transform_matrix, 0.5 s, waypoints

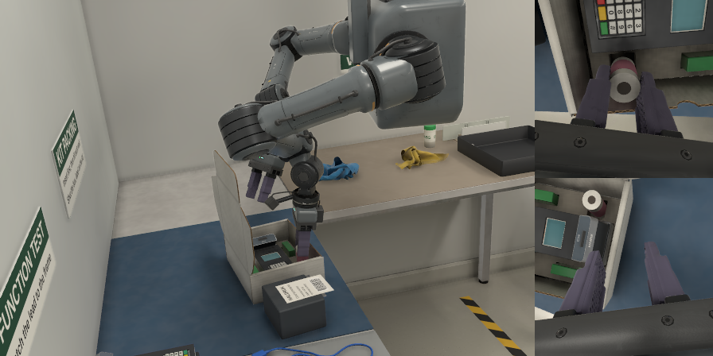R 386 -145 162, 38 32 -87, 64 -77 0, 42. L 277 44 88, 14 1 -99, 6 -100 0, 29. Base. Camera 311 1341 797, 3 -93 -37, -100 1 -10
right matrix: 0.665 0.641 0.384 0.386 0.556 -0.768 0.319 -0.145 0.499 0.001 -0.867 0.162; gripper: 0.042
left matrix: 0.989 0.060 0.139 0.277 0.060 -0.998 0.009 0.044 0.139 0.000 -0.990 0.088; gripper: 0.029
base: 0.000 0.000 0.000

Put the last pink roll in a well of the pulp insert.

right matrix: 0.665 0.641 0.384 0.386 0.555 -0.768 0.319 -0.144 0.499 0.001 -0.866 0.162
left matrix: 0.989 0.059 0.139 0.278 0.059 -0.998 0.007 0.044 0.139 0.001 -0.990 0.082; gripper: 0.023
